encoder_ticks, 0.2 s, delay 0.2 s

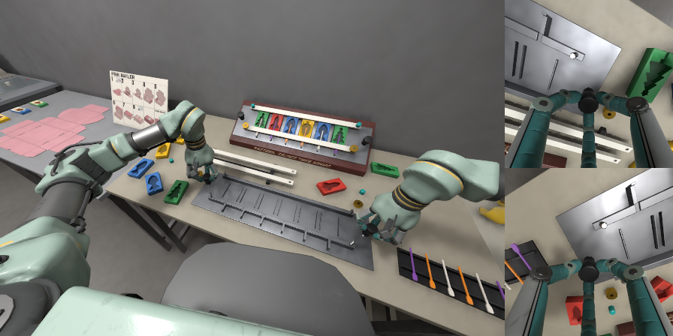R joints 107 63 -118 131 -119 90 -165, 365 -297 63, 0 0 -100, 91 42 0, 25, tips 0 -20 146, 17 11 146, -19 10 146. L joints 69 46 -65 107 -148 130 143, 477 248 64, 0 0 -100, -68 73 0, 26, tips 0 20 146, 19 -11 146, -18 -11 145. Torso joints 356. Base. Camera 105 13 541, 68 11 -73, 16 -99 0
3266,2765,708,3536,694,3073,170,25,0,-20,146,17,11,146,-19,10,146,2832,2570,1313,3269,363,3524,3676,26,0,20,146,19,-11,146,-18,-11,145,356,0,0,2048

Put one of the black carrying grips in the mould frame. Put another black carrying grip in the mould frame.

3213,2772,757,3534,665,3093,522,11,0,-10,142,5,4,140,-5,2,139,2866,2583,1244,3271,423,3444,3378,11,0,12,142,7,-4,140,-7,-5,140,356,0,0,2048
